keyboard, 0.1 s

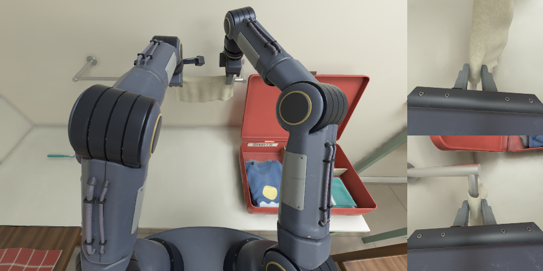R 100 373 606, 0 95 32, 0 32 -95, 22. L -98 374 606, 0 77 64, 0 64 -77, 22. Base. Head 0 50. Camera 820, 0 77 64, 100 0 0

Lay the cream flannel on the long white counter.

R> r1 x2 L> x2
